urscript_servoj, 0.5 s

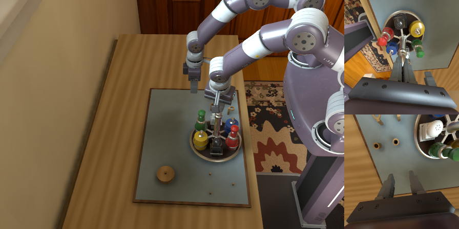R joints -3 25 43 72 0 39 3, 488 -166 960, 0 0 -100, 0 100 0, 40. L joints -20 10 42 87 20 42 -107, 395 10 1027, -9 -22 -97, 93 -37 0, 9. Torso joints 779. Base. Camera 506 795 1873, 5 -66 -75, -100 -5 -3
servoj([-0.0513, 0.4419, 0.7513, 1.2638, 0.0023, 0.6812, 0.0533]) # right
rq_move(145) # right
servoj([-0.3574, 0.1719, 0.7402, 1.5244, 0.3504, 0.7396, -1.8612]) # left
rq_move(232) # left
set_torso([0.779])
set_base([0.000, 0.000, 0.0000])

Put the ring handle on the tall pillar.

servoj([-0.3619, 0.2165, 0.7273, 1.4691, 0.3132, 0.8156, -2.0793]) # left
rq_move(105) # left
set_base([0.000, 0.000, -0.0003])
